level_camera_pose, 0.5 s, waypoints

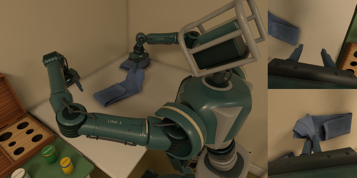R 10 550 934, -16 97 -16, -70 -23 -68, 7. L -287 511 642, 17 97 19, -66 25 -71, 60. Base. Camera 1465, 0 60 80, 100 -1 0
R503638484484597484430477432007 L428628411517597519434525429060 B500500500

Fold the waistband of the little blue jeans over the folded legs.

R493631475488599488428483433006
